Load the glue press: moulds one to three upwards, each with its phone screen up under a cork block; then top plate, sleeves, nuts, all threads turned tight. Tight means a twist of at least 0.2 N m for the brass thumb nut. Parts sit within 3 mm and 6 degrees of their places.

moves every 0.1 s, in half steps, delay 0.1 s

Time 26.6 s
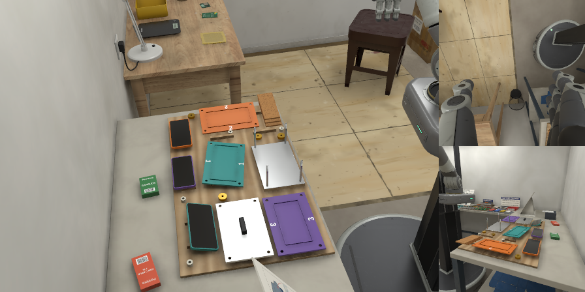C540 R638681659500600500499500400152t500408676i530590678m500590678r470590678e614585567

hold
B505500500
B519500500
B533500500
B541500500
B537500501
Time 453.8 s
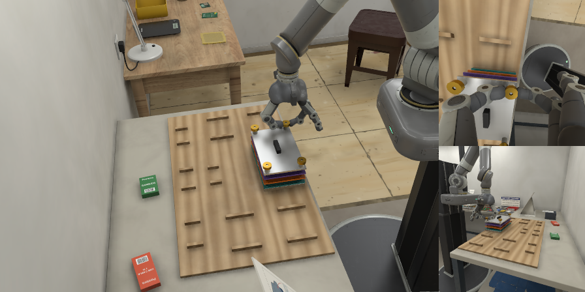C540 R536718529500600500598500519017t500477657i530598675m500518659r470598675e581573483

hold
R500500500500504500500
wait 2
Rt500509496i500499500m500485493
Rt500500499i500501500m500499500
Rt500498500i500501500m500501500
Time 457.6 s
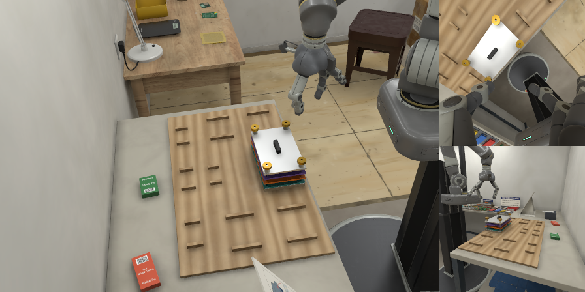C540 R550680509499600500565500576070t500452674i530625657m500545677r470625657e633560530

R509492485500486498500e509500496
R504504491500492498500e501496489
R501508498e498496484
R500510500e498494484
Re498496490
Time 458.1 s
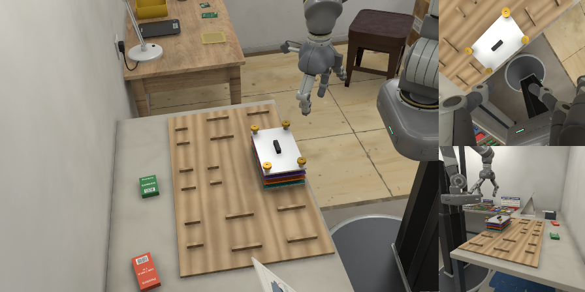C540 R552678505500600500556499583070t500452674i530625657m500545677r470625657e635560528

hold
R500500500
hold
hold
hold
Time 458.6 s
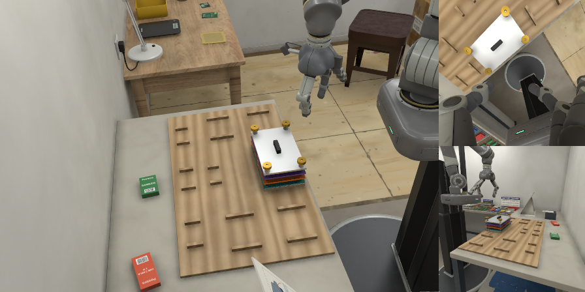C540 R552679505500600500556499583070t500452674i530625657m500545677r470625657e634560527

hold
hold
hold
hold
hold
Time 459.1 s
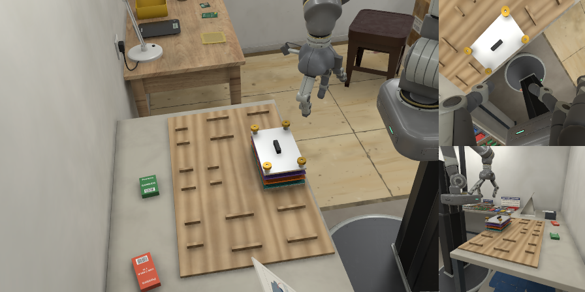C540 R552679505500600500556499583070t500452674i530625657m500545677r470625657e634560527

done
